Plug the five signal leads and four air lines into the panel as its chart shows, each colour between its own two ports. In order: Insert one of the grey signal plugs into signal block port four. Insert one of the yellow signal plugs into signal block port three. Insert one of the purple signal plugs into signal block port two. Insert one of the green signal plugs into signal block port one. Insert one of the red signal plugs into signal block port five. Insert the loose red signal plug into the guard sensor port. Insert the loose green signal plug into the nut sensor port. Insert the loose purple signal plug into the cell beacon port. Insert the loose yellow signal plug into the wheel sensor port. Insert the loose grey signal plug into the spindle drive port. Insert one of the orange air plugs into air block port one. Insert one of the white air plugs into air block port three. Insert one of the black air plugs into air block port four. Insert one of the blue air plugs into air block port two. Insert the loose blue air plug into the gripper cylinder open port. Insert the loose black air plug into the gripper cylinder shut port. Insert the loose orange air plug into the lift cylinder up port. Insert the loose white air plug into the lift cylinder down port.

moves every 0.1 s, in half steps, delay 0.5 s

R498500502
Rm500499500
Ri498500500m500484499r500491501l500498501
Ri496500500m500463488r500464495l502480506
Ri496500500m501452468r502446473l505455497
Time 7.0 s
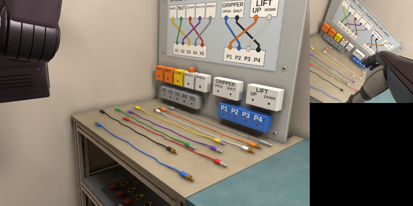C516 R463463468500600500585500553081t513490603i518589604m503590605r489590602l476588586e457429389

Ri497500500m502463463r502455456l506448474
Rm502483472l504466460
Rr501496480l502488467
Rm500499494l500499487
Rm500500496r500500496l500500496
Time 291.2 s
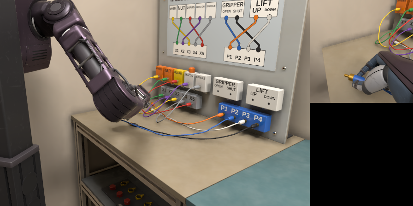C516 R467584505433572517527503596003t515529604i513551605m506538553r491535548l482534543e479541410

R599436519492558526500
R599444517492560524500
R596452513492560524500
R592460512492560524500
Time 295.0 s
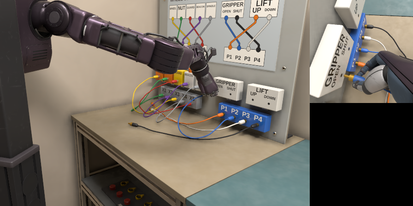C516 R561565519523561576542564436003t513529605i514550605m506538553r492537547l482536542e508520442

Rt503517493i502483493
Rt503520492i503480492
Rt503518493i503482493
R501498504t503513495i502486495
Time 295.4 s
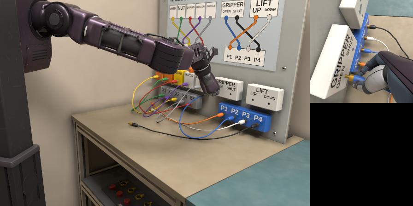C516 R563564519523561576543564436003t513529605i514550605m506538553r492537547l482536542e508520443

R505498507t504516494i503483493
R508496511t504515495i503484494
R508496513t504518493i504482492
R508498513t503521492i503479491
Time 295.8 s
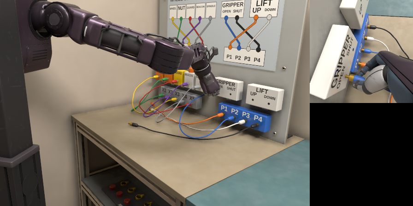C516 R563564519523561576543564436003t513529605i513550606m506538553r492537547l482536542e508520443

Rt504523490i503476488
Rt506525489i500473486
Rt508528487i504471485
Rt509528486i506472485
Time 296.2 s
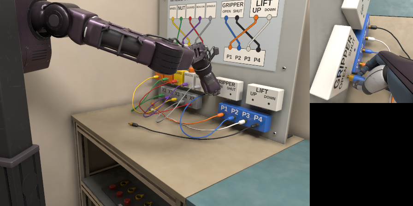C516 R564564520523561576542564436003t513529604i515551606m506538553r492537547l482536542e509521445

R501498506
hold
hold
R505498507
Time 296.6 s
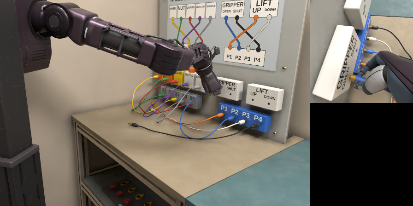C516 R564564521523561576542564436002t511529604i513550605m506538553r492537547l482536542e509522446

R508498511
R510498512
R513498514
Rt511527487i506472486
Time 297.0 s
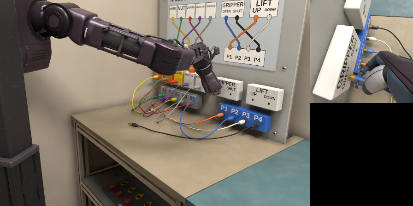C516 R564564521523561576542564436002t511530604i513550605m506538553r492537547l482536542e509522446

hold
R506498511
hold
R506498509
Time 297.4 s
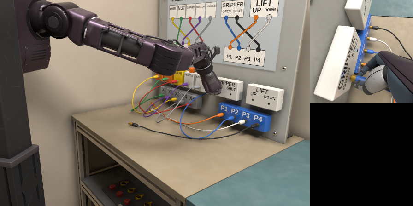C516 R565564521523561576542564436001t510530604i513551605m506538553r492537547l482536542e509522448

hold
R503498508
R501500504
R496502501
R493502497
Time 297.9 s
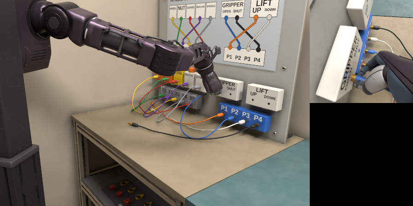C516 R566564522523561576542564436002t511530604i513551605m506538553r492537547l482536542e508523448

R493502495
hold
hold
hold
Rt505515495i503485495
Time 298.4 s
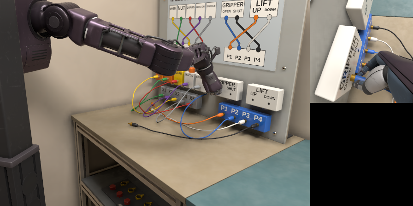C516 R565564522523561576543564436002t513530604i513550605m506538553r492537547l482536542e509522447

Rt499500500i500499500
Rt500498500i499502500
Rt500496499i499504499
Rt500491499i499510499m500500502r500500501l500499502
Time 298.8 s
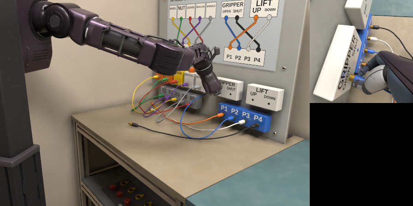C516 R565564521523560576543564436002t514529604i513550605m506538553r492537547l482536542e509522446

Rt499491500m500499505r500498505
Rt499494500i499505500r500499503l501498505
Rt499498500m499500505r500498505l501498505
Rm499500505r500500503
Rm500500502l500500502
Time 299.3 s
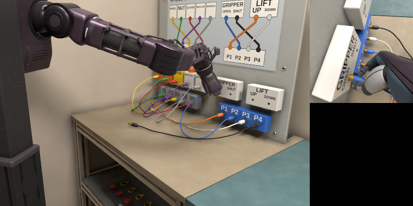C516 R565564521523561576543564436008t514525604i513553605m506538553r492537547l482536542e508522446

Rt500501500m500500502r500500502l500500502
Rm500500502
R496490487
R490474465r500499501e505458459
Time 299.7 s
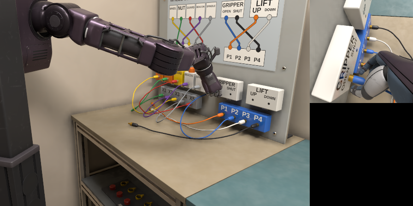C516 R565564521523561576542564436018t513518604i512560605m505537558r492535552l482533547e508522446

R478460457502492498500e500460441
R463452466505476495500e485496438
R455454474506462491500r500500501e471532438
R454470482507450484500e466544443
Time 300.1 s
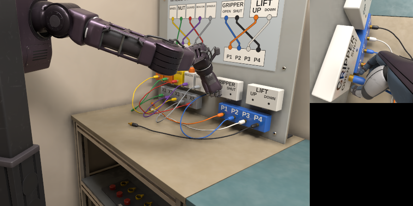C516 R565564520523561576542564436017t513519604i512560605m505537562r492535554l482533550e509521445

R454490490507442481500
R449504497509440480500
R445512500509440480500
R441520500508440478500
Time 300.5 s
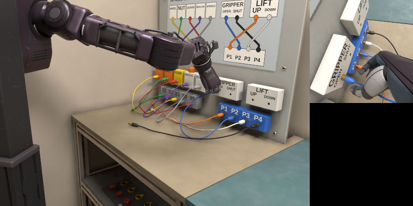C516 R558555513514558580553564445016t513519604i512560605m505537562r492534555l482533550e506519433

R437524501506440477500
R433530500506440477500e472514468
R431534498506442475500e475510472
R427538499505442473500e475512474
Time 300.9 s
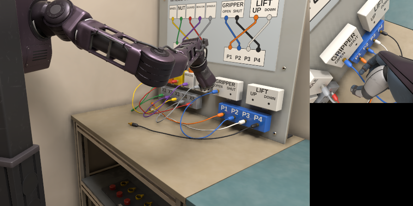C516 R548555512488554583578557475016t513519604i512560605m505537562r492534556l482533550e499527424

R422542498505442473500e476514478
R420546496505444473500e476514480
R416550495507444470500
R413554491507444468500
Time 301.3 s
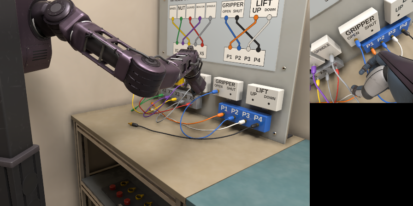C516 R534561511464554576589544512016t513519604i512560605m505537562r492534556l482533550e493530417

R409556490506444466500
R407562490504444465500
R413562491504450467500
R432556494504464477500
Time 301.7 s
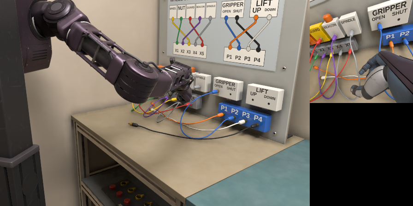C516 R518570510448560560584525547016t513519604i512560605m505537562r492534556l482533550e488534413

R453544498503478485500
R478524500
R492508501
hold
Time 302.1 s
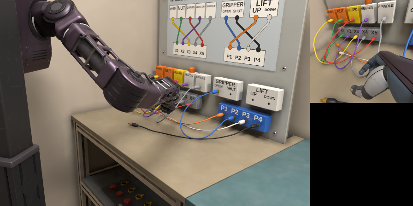C516 R500583507444571543565505576016t513519604i512560605m505537562r492534556l482533550e482539411

hold
R484510513
R468520524
R459526532
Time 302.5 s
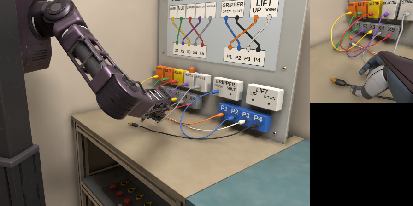C516 R494589506445574539557500582016t513519604i512560605m505537562r492534556l482533550e479542411

R461526531498500500500
R470524526
R477522518
R482522513
R484520511
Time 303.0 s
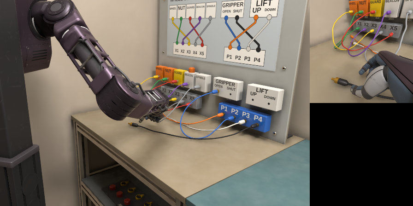C516 R490592509445574538557500582016t513519604i512560605m505537562r492534556l482533550e478544413

R489514508
hold
hold
Rt499504500i500496500
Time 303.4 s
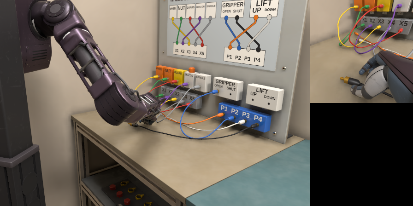C516 R485596514445574538557500582016t513519604i512560605m505537562r492534556l482533550e477549416

hold
hold
Rt499504500i500496500
Ri500496500
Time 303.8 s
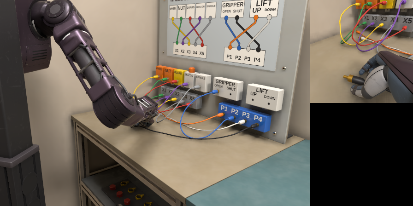C516 R483599515445574538557500582016t513519604i512559605m505537562r492534556l482533550e476550417

R498502500t499503500i500496500
Rt499504500i500495500
Ri500495500
Rt499504500i500495500
Rt499500500
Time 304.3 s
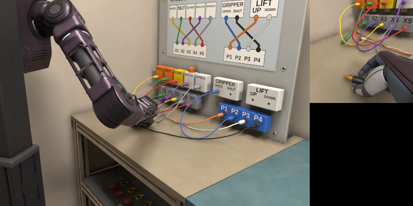C516 R483599515445574538557500582010t513523604i513556605m505537562r492534556l482533550e476550417

Rt500507498i501493498m500500499r500500499
Rt501514495i503486494m500500497r500500497l500500498
Rt502520492i504481491
R498498500i503483492m500500497l501500498
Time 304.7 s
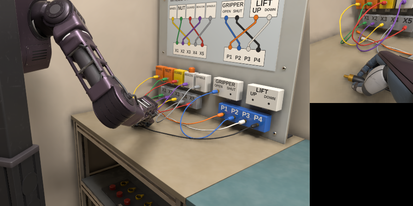C516 R483598515445574538557500582006t513526605i513552606m505537562r492534556l482533550e476550417

R498496502t500517494i502486494m500500497r500500498l501500498
R498496502t500511497i502491497r500500498
Rt500508498i501492498m500500497r500500498l500500498
Rr500500498l500500498
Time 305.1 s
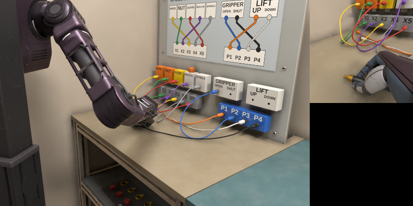C516 R483599515445574538557500582004t514527604i514549605m505537561r492534554l482533549e476550417

Rm500500498r500500498
Rt501509497m500500498r500500498l500500498
R498484500t502513496i502489496m500500498r500501498l500501498
R498458500t502514495i502488495m500500498
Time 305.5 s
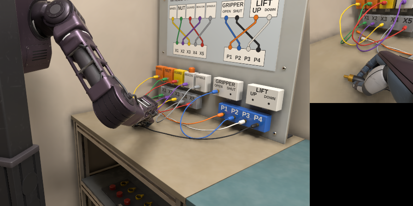C516 R483598515445574538557500582003t513527604i514550605m505537557r492534552l483533547e476550417

R498424500t502514495i502487495m500501498
R500396498t502516495i502486495r499501499l500501499
R505390481499510508500
R516404452497526527500t502518494i503483493
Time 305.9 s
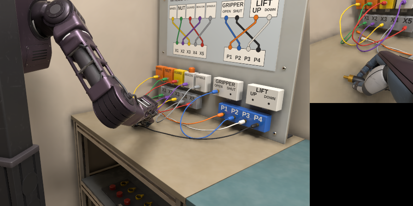C516 R483598515445574538557500582004t513527604i513550605m505537555r492534549l482533545e476550417

R529428436495540540500t503521492i504480491r500501499
R541444434495546541500t503523490i504477489
R554456440495550540500t504526488i505475487e453496466
R564464448494552538500t504528486i506473485e456512483
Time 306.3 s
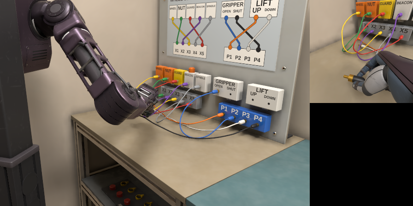C516 R484582514445574538558501582004t513528604i513550605m505538553r492535548l482534543e478544412

R574472458494556536500t504528487
R579478466494558534500
R585484473493558530500
R588486482492558526500
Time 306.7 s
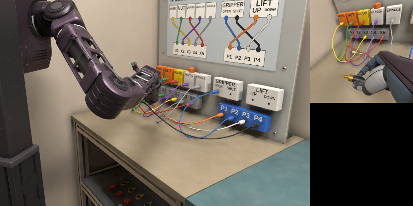C516 R490567502441562552575519563003t513528604i514549605m505538553r492536547l482535543e471539402

R592490492492560524500
R595494497492560522500
R598498505491562520500
R601500510491562520500e566484541
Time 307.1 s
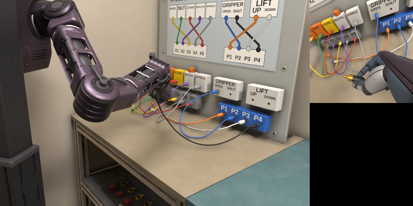C516 R506561494451551571586541530003t513528604i513549605m505538553r492536547l482535543e468540401

R605502518489562518500
R608508525489562516500e582468561
R612512535488562514500e592448569
R611516543488562514500e596430581
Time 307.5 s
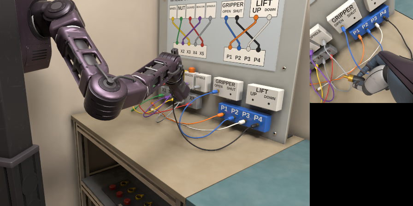C516 R525559492474549584582556493003t513528604i513549605m505538553r492536547l482535543e476540407

R601516543490552510500e582434585
R582516536491536506500e559452579
R553512525494518501500e533476557
R524506512
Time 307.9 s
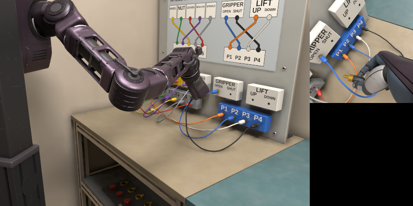C516 R548560496504553585564564457003t513528604i513549605m505538553r492536547l482535543e492533418

hold
Rt505525489i505476489
Rt504517494i503484494
Rt503513496i502488496
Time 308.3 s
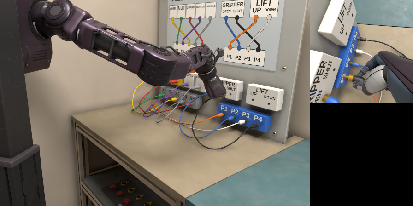C516 R567564503525559577543565437003t513528604i513549605m505538553r492536547l482535543e504523432

R503498506i502487495
R510498508500498502500
R510498508
R507498507500498500500
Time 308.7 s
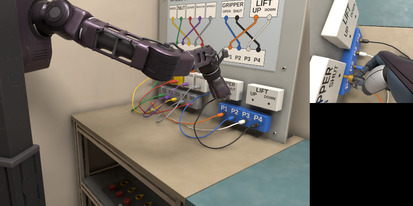C516 R569565504527559576542564436003t514528604i513549605m505538553r492536547l482535543e505523433

R505498505
R505498505
R505498505t502516495i503486495
Rt502518493i503483493
